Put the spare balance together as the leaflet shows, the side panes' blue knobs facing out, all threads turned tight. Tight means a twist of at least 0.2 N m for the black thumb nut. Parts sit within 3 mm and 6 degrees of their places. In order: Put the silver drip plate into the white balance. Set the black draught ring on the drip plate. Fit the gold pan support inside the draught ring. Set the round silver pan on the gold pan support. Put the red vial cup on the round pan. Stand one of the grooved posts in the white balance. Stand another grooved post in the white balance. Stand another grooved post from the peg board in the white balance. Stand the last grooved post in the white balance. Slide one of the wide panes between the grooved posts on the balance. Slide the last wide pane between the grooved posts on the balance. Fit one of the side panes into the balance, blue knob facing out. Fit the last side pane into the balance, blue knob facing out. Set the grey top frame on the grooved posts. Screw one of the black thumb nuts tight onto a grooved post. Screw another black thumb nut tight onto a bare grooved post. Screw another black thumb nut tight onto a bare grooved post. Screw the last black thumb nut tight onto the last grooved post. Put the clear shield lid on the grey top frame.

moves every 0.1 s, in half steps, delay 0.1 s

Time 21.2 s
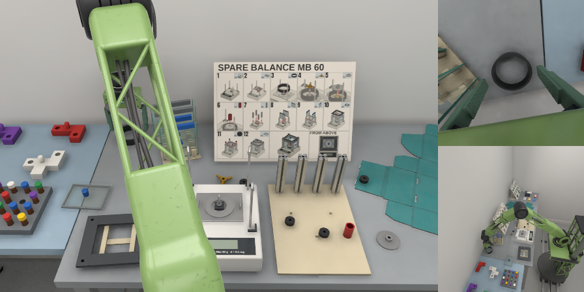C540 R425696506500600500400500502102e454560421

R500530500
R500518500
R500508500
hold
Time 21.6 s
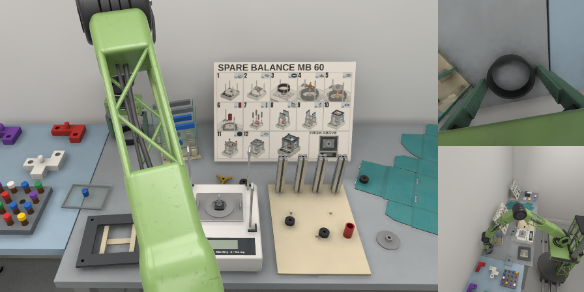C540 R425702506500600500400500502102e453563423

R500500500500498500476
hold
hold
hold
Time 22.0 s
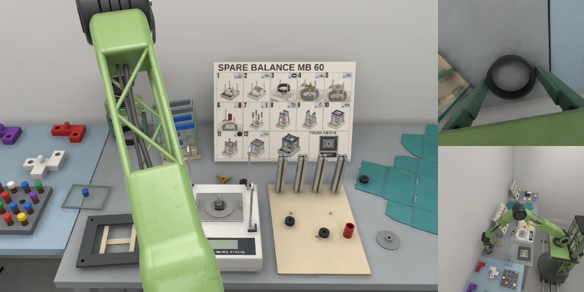C540 R425702506500600501400500501087e453563423

hold
hold
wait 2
R500488500
R500470500
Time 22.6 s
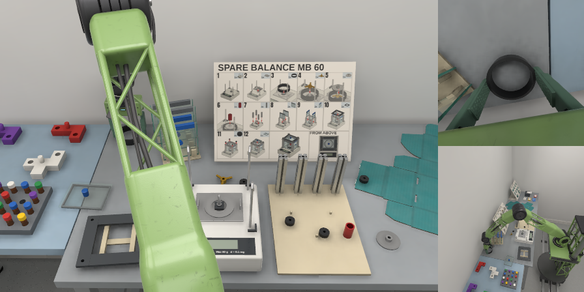C540 R425702506500600501400500501086e453563423

R500444498
R500422500
R500402500
R505394497498498500500
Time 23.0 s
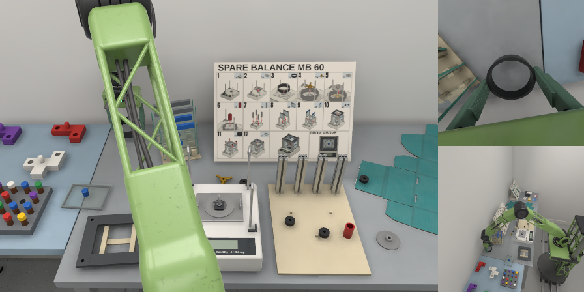C540 R425691506500600501400500501086e455558419

R515398482498494500500
R527406465500490500500
R544424444500488500500
R557448427500490500500
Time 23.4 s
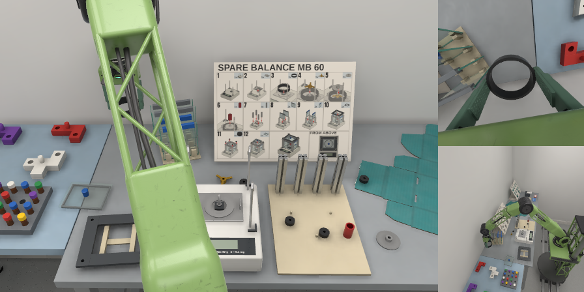C540 R428670502500600500400500497086e459546409

R564464418500490500500
R566468417500490498500
R566470417498490498500
R564470416498492500500
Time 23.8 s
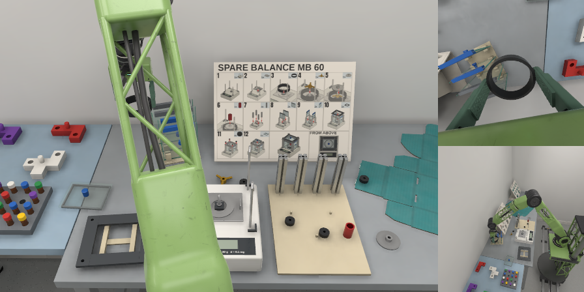C540 R441661486500600501401500489086e468531394

R566470417498492500500
R566470417498490500500
R566472417498490500500
R566470417500492500500
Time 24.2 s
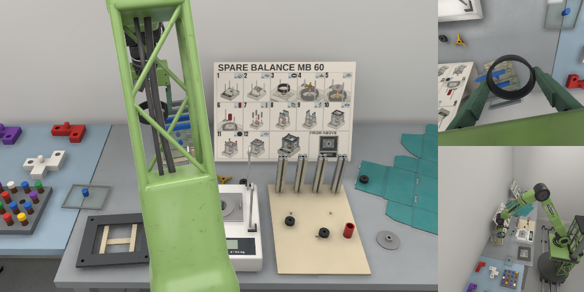C540 R456654468500600501402500482086e477520379

R566470417500492498500
R566470417498490498500
R566470417498490500500
R566470417500492500500
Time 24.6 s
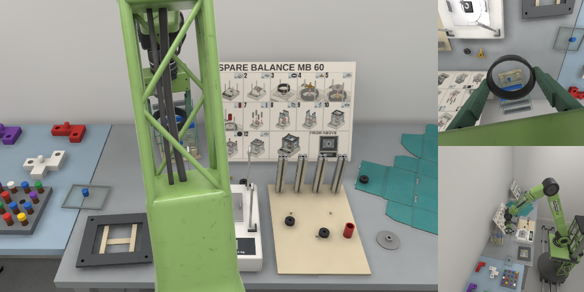C540 R470648451500600501403500475086e485511363

R564470416500492500500
R564472416498490500500
R567478415498490500500
R566490417498490498500
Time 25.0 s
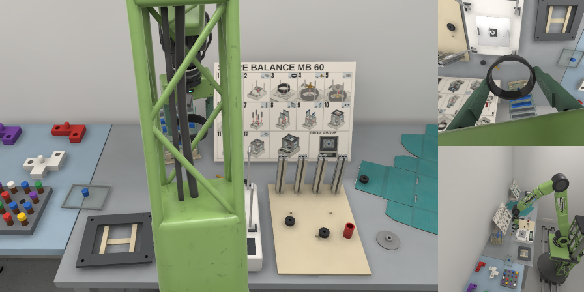C540 R486641431499600501405499468086e494503340

R561520424500488498500
R551554437500486500500
R534584458498488500500
R517600480498488498500
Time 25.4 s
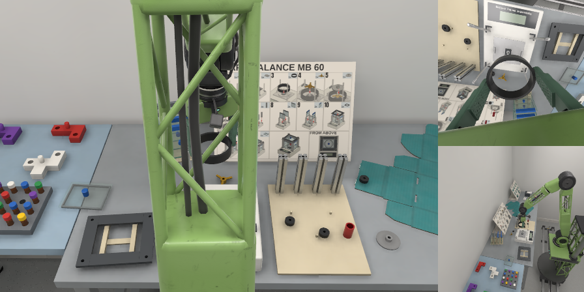C540 R498648416499600501409500460086e498502337

R507610495500490498500
R502608498500490500500
R500600500
R498590502500496500500
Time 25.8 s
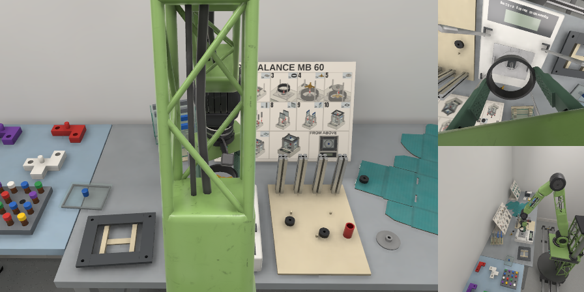C540 R500668414500600500412500453086e498507353

R498564500
R500540500
R500516498
R500504500
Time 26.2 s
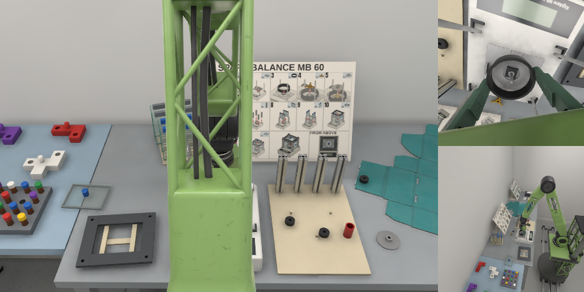C540 R500683414500600500412500452086e499513369

hold
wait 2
R500500500
R500504500
R500508500
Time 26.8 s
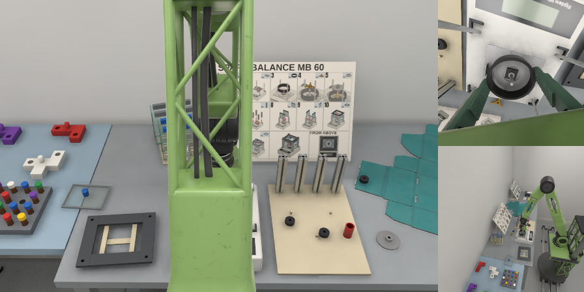C540 R500684414500600500412500452086e499514369

R500510500
R500508500
R500508500
R500508500
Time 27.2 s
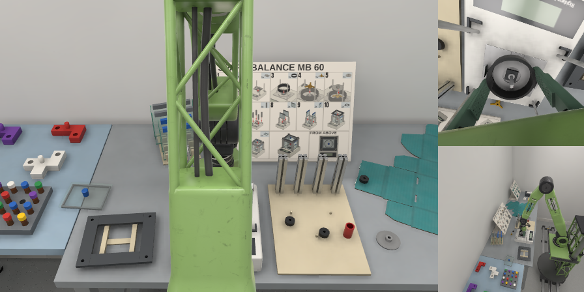C540 R500685414500600500412500452086e499515371

hold
R500500500
hold
hold
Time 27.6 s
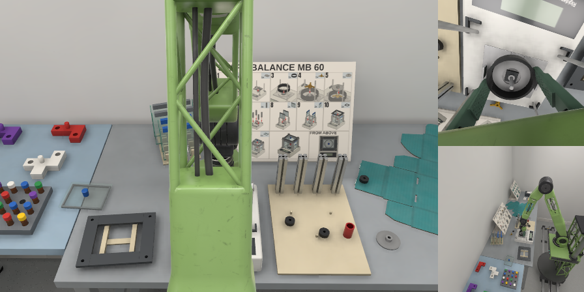C540 R500686414500600500412500452086e499515372

hold
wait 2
R500500500500500500514
hold
hold
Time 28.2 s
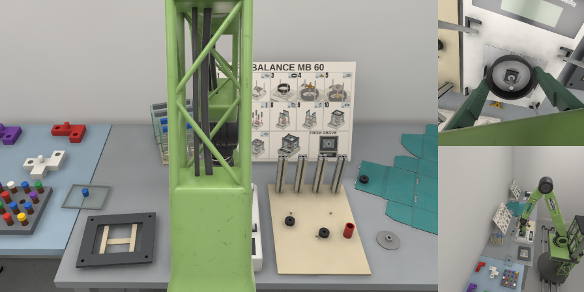C540 R500686414500600500412500452095e499515372

hold
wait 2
R500488500
R500472500
R500446500
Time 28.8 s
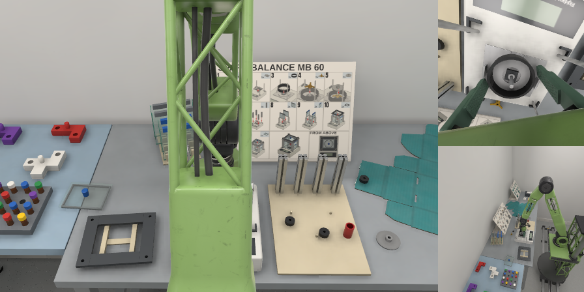C540 R500685414500600500412500452101e499515371

R500426500
R500406498500498500500
R499398504500494500500
R501402522500486500500
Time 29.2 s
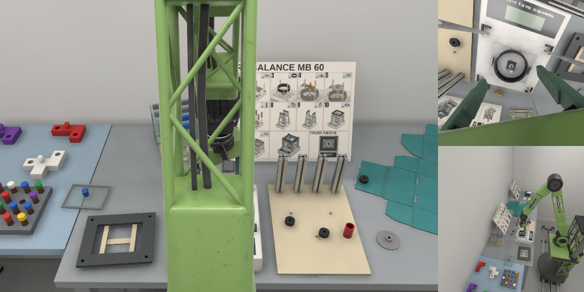C540 R500668414500600500413500451101e498508355

R499418546500478500460
R499454577498476500460
R498488597498478500460
R501514607500480500460
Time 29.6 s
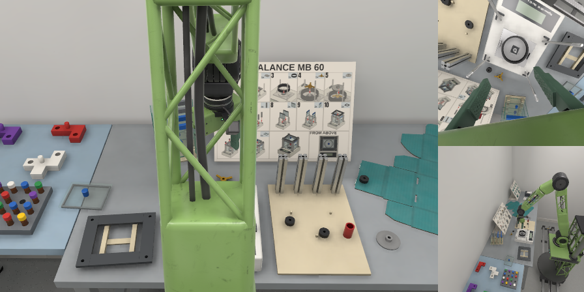C540 R499653426500600500421500438082e498504346

R501526603500480500460
R500544597500480500460
R499562589502480500472
R499580566502488500500
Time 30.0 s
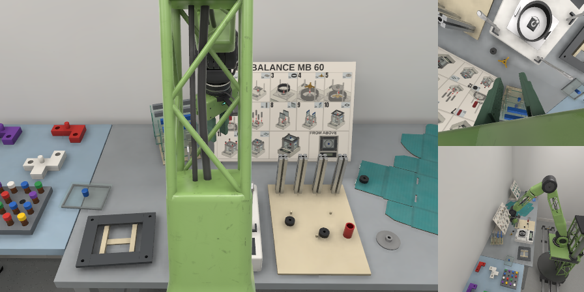C540 R499660447500600499431499427025e498512365

R500594544
R501606524
R501604508
R500598502
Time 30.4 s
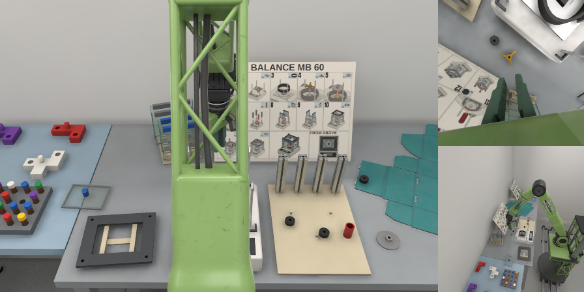C540 R499683456500600500434500425018e498525389

R500586500
R500562500
R500538498
R500516498
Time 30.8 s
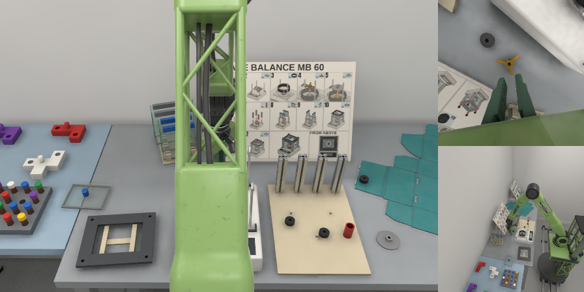C540 R499696456500600500434500425018e498532399

R500504500
hold
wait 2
R500508500
R498518500
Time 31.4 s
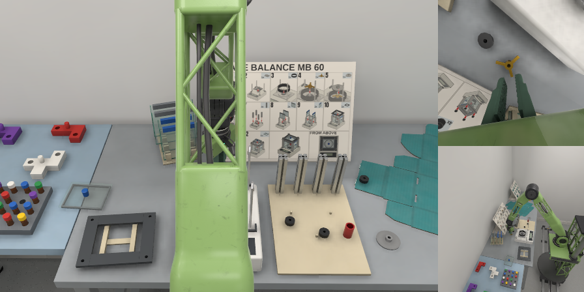C540 R499698456500600500434500425018e498533401

R498530500
R498538500
R500534500
R500524502
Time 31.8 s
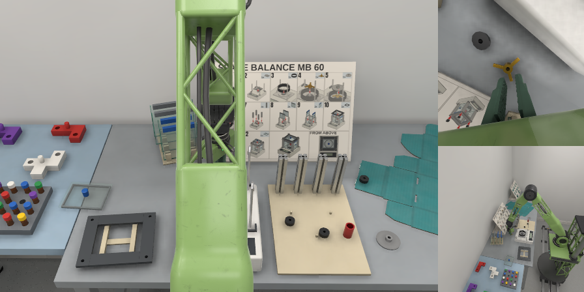C540 R498705455500600500434500425018e498537406

R500510500
hold
hold
R500500500500500500482
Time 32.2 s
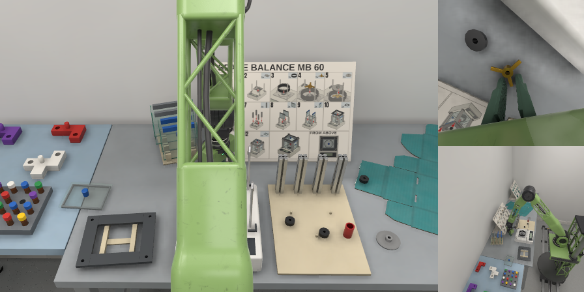C540 R498707456500600500434500425018e498538407

R500500500
hold
hold
hold
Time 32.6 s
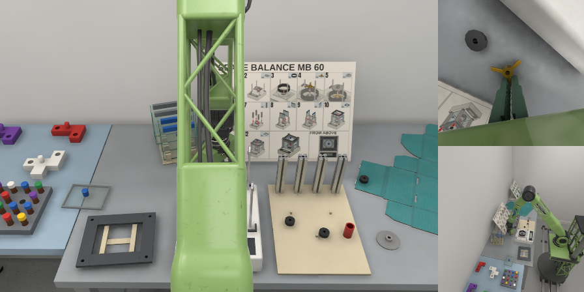C540 R498706455500600500434500425005e498538407

hold
hold
hold
R500488500
R500472500
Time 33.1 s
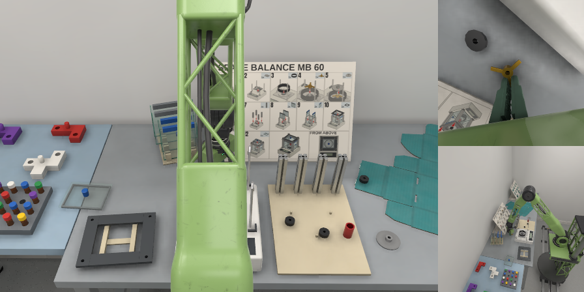C540 R498706455500600500434500425005e498538407

R500446500500504500500
R500426500500510500500
R501406494500512500500
R500400486500514500500
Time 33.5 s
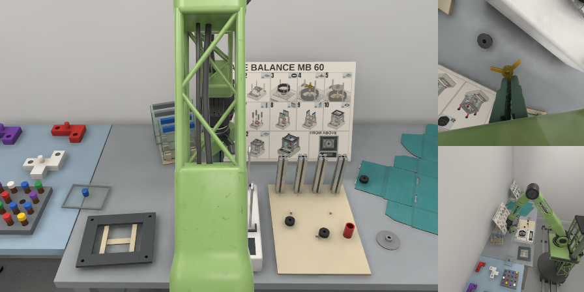C540 R498691455500600500430500429005e498529395

R499404465500516500500
R496416445500518500500
R495440421500518500500
R495462404498516500500
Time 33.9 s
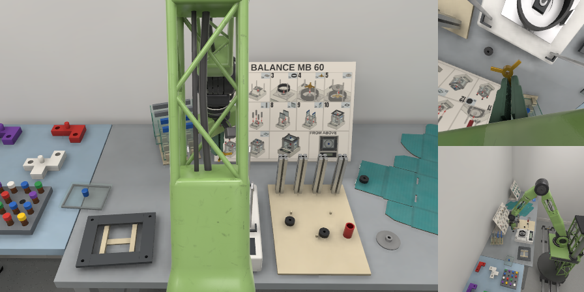C540 R498673444500600501421500438005e497517375

R495480396498516500500
R494490398498514500500
R494514414498514500500
R495534435498514500500
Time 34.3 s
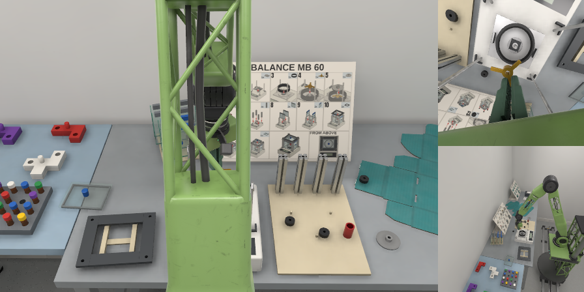C540 R497672423500600500415500448005e497510362

R497540465500510500500
R500530488
R500516498
R500506500
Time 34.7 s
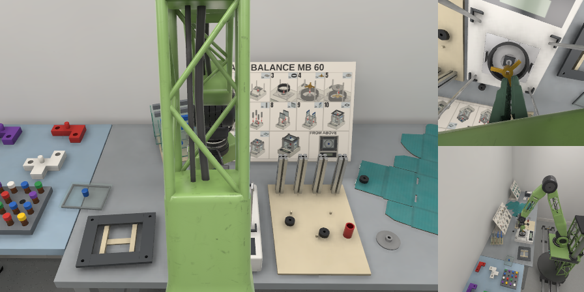C540 R497678419500600500413500451005e497512365

hold
hold
hold
hold
R500502502
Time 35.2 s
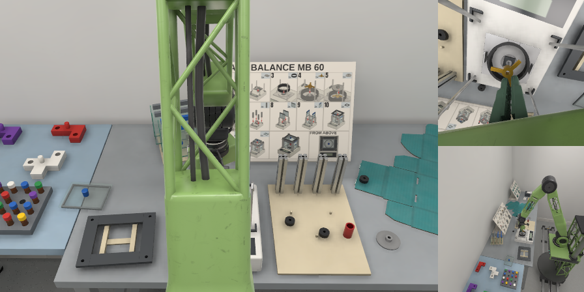C540 R497678418500600500413500451005e497512366

R500506502498502500500
R500510500
R500512500
R500510500
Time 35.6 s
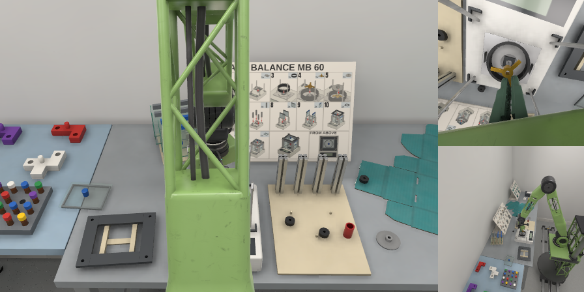C540 R497679419500600500412500452005e497513367

R500510500
R500510500
R500512500
R500512500
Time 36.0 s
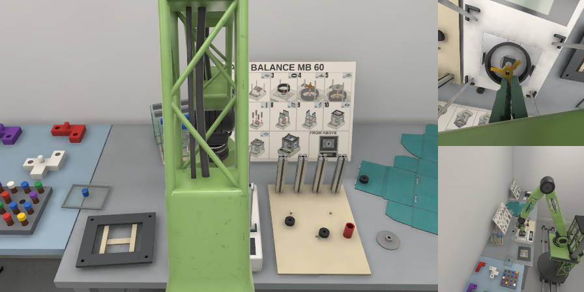C540 R497682419500600500412500452005e497514370

R500512500
R500510500
R500512500
R500512500
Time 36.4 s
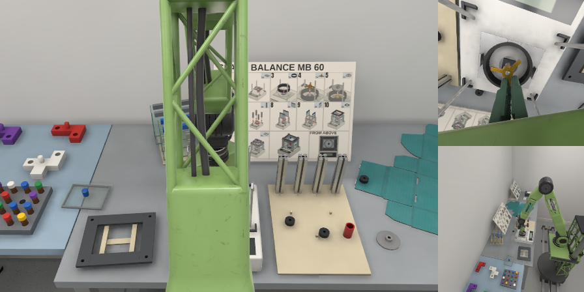C540 R497684419500600500412500452005e497516373

R500512500
R500510500
R500510500
R500508500
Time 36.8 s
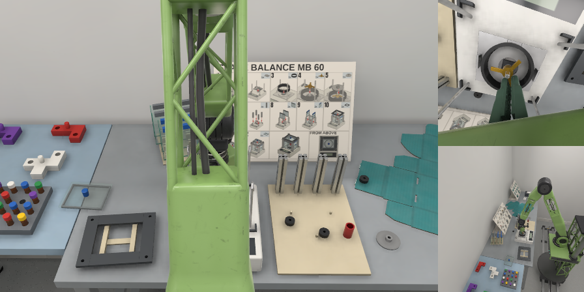C540 R497687419500600500412500452005e497517375

R500506500
R500504500
hold
hold
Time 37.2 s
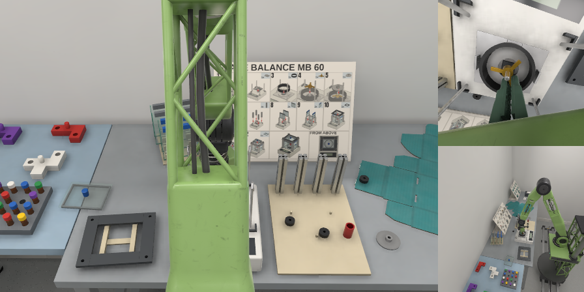C540 R497688419500600500412500452005e497517377

R500500500
hold
R500500500500500500510
R500500500500500500509
hold
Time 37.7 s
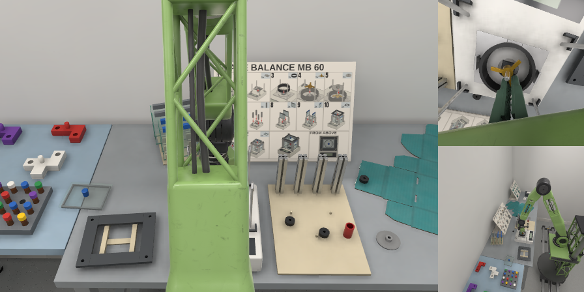C540 R497688419500600500412500452008e497517377

hold
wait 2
R500488500
R500474500
R500450500
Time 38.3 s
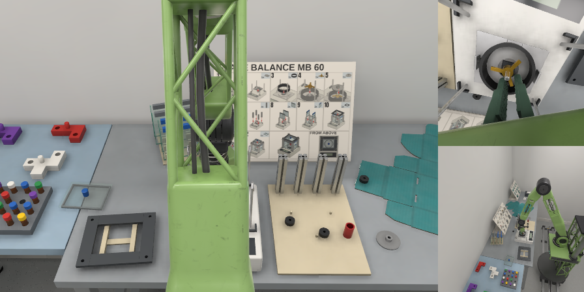C540 R497688419500600500412500452015e497517376

R500430500
R500410498
R500402500
R500398500
